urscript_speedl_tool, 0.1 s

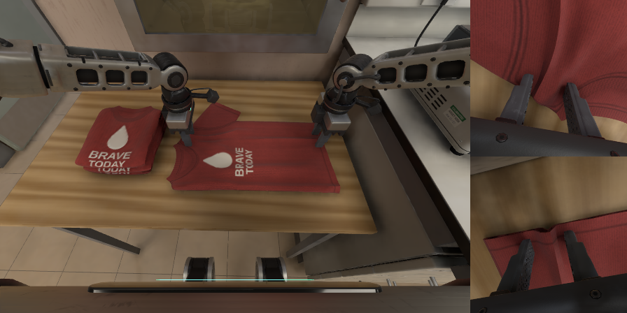R 246 447 370, 0 100 1, -1 1 -100, 37. L -137 447 373, 0 100 0, -1 0 -100, 37. Base. Head 0 56. Camera 1201, 0 83 56, 100 0 0

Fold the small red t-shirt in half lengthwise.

speedl(in_tool([-0.004, -0.001, 0.000, -0.04, -0.01, 0.00]), a=5) # right
rq_move(170) # right
speedl(in_tool([0.000, 0.000, 0.000, 0.00, 0.00, -0.04]), a=5) # left
rq_move(171) # left
set_base([0.000, 0.000, 0.00])
set_head([0.00, 0.00])
